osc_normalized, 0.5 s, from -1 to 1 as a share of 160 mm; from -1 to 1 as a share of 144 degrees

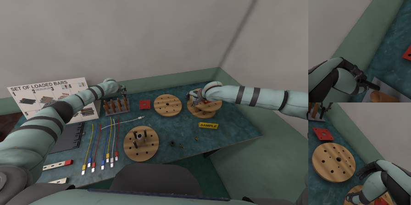R 509 -199 172, 0 0 -100, 94 34 0, 42, tips 13 12 105, 20 66 105, 6 67 106. L 637 268 85, 0 0 -100, -100 6 0, 7, tips 13 -28 105, 20 -47 106, 5 -48 106. Base. Head 3 49. Camera 81 4 662, 65 3 -76, 5 -100 0

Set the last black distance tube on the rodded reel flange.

[0.000, 0.000, 0.000, 0.000, 0.000, 0.000, -0.06, 0.000, 0.000, 0.000, 0.000, 0.000, 0.000, 0.000, 0.000, 0.000, -0.001, -0.002, 0.111, 0.000, 0.000, 0.000, 1.00, 0.005, -0.046, -0.019, -0.003, 0.028, -0.012, 0.000, 0.021, -0.008, 0.000, 0.000, 0.000, 0.000, 0.000]
